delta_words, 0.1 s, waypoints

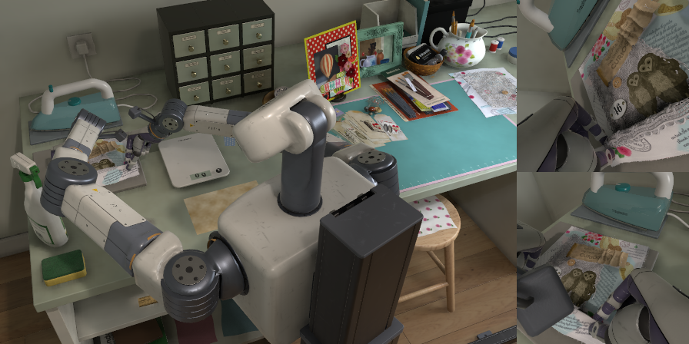R -384 1006 1149, -42 79 -46, -55 18 81, 0, tips 16 34 125, 17 49 125, 6 44 66, -10 42 58, -22 41 53. L -537 1006 1084, -27 88 -38, 57 -17 -80, 0, tips 15 -38 124, 16 -55 125, 6 -45 65, -10 -42 57, -22 -41 52. Base. Camera 1344, 0 67 74, 100 1 0

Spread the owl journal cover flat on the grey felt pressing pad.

R left 2 down 12 away 5 tipaway 2 tipleft 1t499510497i501491497m500500500r499499500l500500500 L left 2 down 12 away 5 tipaway 2 tipleft 1t501494498i500506498m500500500r500500500l500500500 B500500500
